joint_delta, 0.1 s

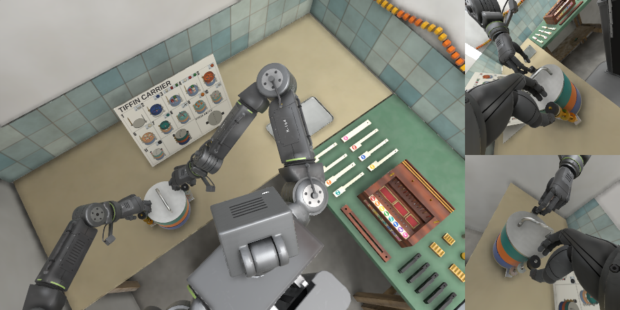R joints 109 36 -128 132 45 -36 65, 392 -35 984, 1 0 -100, 58 82 0, 36, tips 13 15 104, 20 63 105, 5 64 106, -9 34 55, -18 33 50. L joints 97 53 -113 110 122 -50 -63, 423 134 984, 0 0 -100, 21 98 0, 34, tips 12 -16 105, 20 -63 105, 5 -63 105, -8 -34 55, -18 -33 50. Torso joints 781. Base. Camera 58 63 2026, 26 -26 -93, -71 -71 0

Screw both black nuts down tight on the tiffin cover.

R560468429448673666241499t500500500i500499500m500500500l500500500 L540525448556423600677501t500501500i500500500m500500500r500500500l500500500 B500500500
